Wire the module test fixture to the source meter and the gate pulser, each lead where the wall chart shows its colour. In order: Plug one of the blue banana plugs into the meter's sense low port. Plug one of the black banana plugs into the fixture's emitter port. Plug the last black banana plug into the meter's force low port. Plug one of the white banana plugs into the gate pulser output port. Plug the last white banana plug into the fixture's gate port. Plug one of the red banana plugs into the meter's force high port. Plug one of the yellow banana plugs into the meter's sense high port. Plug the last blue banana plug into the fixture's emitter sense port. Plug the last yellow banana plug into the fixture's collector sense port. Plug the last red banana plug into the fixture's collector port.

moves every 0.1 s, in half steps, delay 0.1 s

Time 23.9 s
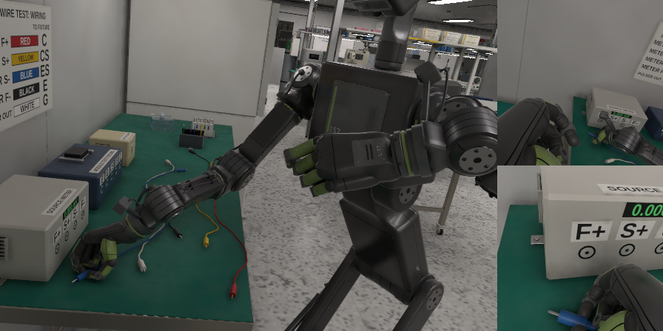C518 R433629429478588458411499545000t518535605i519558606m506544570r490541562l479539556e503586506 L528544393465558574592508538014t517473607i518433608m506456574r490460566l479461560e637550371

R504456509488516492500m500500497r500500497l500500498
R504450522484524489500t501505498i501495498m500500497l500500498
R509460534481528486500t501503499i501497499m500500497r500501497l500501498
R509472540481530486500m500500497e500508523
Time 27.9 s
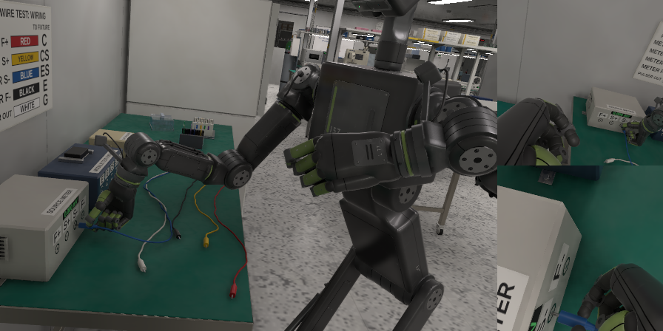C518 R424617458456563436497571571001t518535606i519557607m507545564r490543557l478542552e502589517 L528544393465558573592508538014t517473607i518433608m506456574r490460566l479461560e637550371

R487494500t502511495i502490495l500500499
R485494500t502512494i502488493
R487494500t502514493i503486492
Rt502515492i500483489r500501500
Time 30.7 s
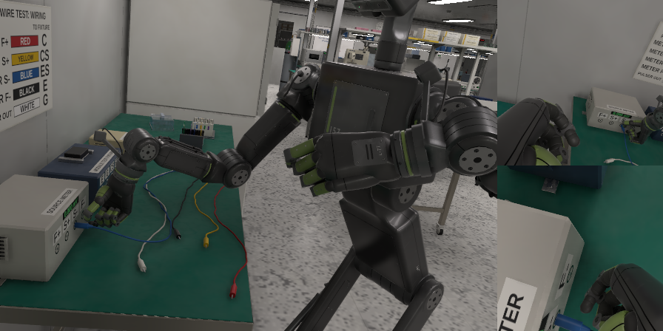C518 R423615461455562436497571571011t517528606i517566608m507543572r490541561l479539556e501589518 L528544393465558573592508538014t517473607i518433608m506456574r490460566l479461560e637550371

Rm500500502
hold
R503494503t500498500i500501500r500500502l501500501
R516478511502500501500
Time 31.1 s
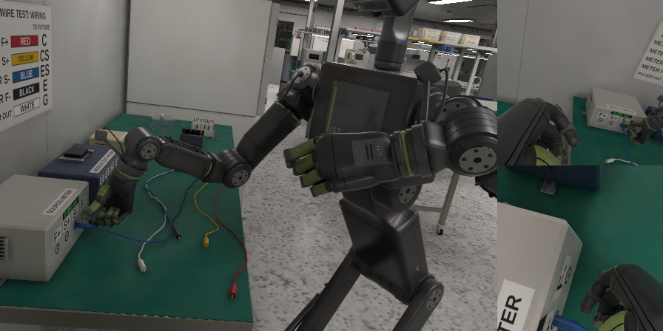C518 R423615461455562436497571571011t517528607i517566608m507543574r490541563l478539558e501589519 L528544393465558573592508538014t517473607i518433608m506456574r490460566l479461560e637550371

R532460520508502502500r500500502
R549448527515504504500l500500501e504506514
R560446536521506506500r500499501e505506518
R551464563518508503500e508510531
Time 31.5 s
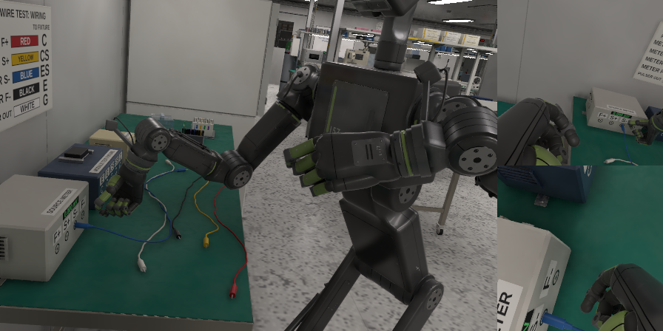C518 R428609464454564439497568573013t517527607i517567608m507543574r490541565l479539559e502590521 L528544393465558574592508538014t517473607i518433608m506456574r490460566l479461560e637550371

R533484589515510500500e509512548
R519496591511510497500
R511500578507508496500e515512534
R507500571505508497500e551530473
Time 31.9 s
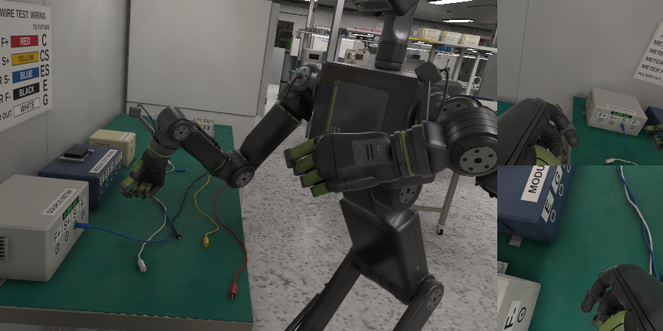C518 R437602481449571451502557582014t517527607i517567608m507543574r490540566l479539560e504593530 L528544393465558574592508538014t517473607i518433608m506456574r490460566l479461560e637550371

R509504584505508497500e578538431
R515508600508510494500e570528445
R516508609512512495500e547516474
R514506610511514497500e531512494
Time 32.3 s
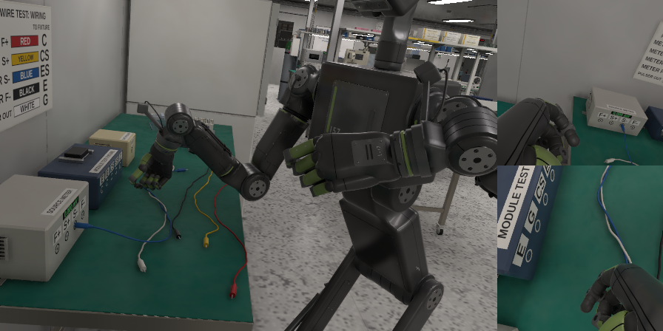C518 R439603496449574456507555583014t517527607i517567608m507543574r490540566l479539560e517599522 L528544393465558574592508538014t517473607i518433608m506456574r490460566l479461560e636550371

R512508610509514496500e521510508
R512506610509512496500e513508518
R512504608509512496500e509506526
R512504608509512496500e506504535
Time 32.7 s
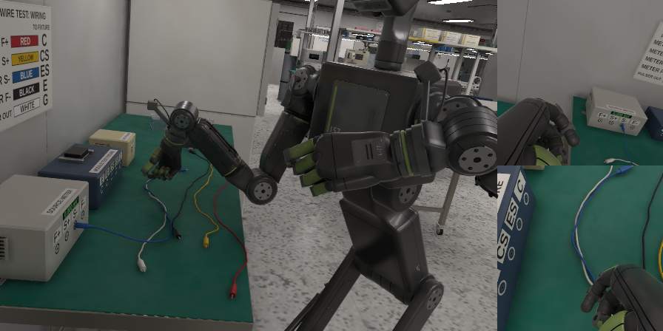C518 R442605523448579468518547586014t517527607i517567608m507543574r490540566l479539560e523602523 L528544393465558573592508538014t517473607i518433608m506456574r490460566l479461560e636550371

R514504608509512496500
R512504608507512496500
R513506606508512494500
R513506606510512495500
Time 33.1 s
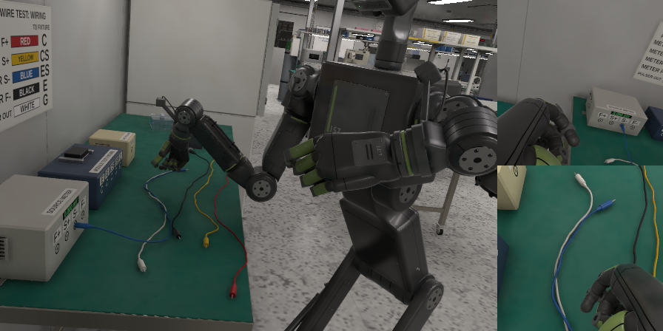C518 R445606547447582477527541587014t517527607i517567608m507543574r490540566l479539560e524602532 L528544393465558573592508538014t517473607i518433608m506456574r490460566l479461560e636550371

R512504608509512496500
R513504606509510496500
R515504606509512496500
R515504606507512496500
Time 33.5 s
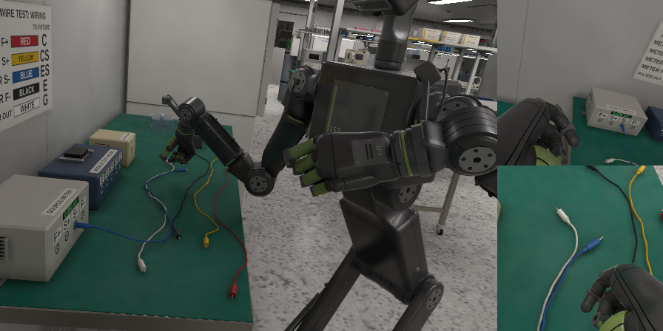C518 R447607570449585487535534587014t517527607i517567608m507543574r490540566l479539560e524602542 L528544393465558573592508538014t517473607i518433608m506456574r490460566l479461560e636550371

R513504606507512496500
R512506608509512496500
R513506606509512496500
R513504606510512495500
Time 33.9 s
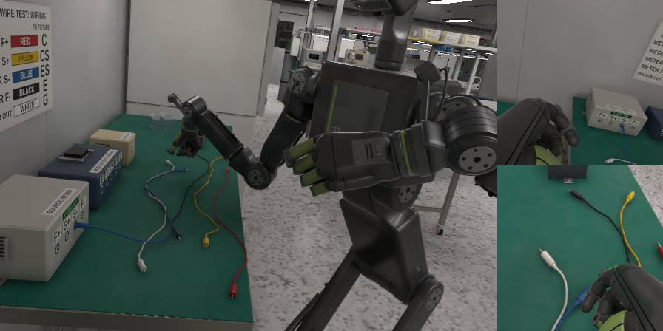C518 R450608594451587497544528585014t517527607i517567608m507543574r490540566l479539560e524600552 L528543393465558573592508538014t517473607i518433608m506456574r490460566l479461560e636550371

R514504604510512495500e498484549
R513504606509512496500e500482550
R514504604509512496500e497480547
R514504604509512496500e493476546
